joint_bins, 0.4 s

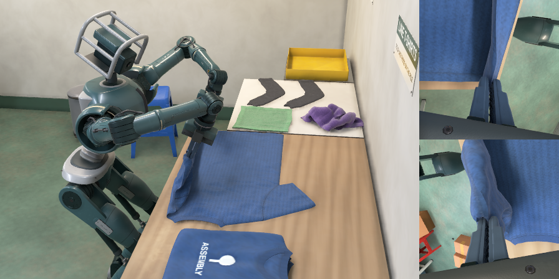R joints 127 48 -114 95 -51 107 -45, 389 -259 973, -37 1 -93, 93 0 -37, 3. L joints 124 53 -122 115 -56 90 -36, 332 231 879, -36 -1 -93, -93 0 36, 4. Torso joints 249. Base. Camera 756 -1795 1836, -17 87 -46, 98 18 -2

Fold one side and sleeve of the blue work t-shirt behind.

105 107 126 89 123 132 108 1 115 115 127 104 137 137 115 0 128 128 128 128
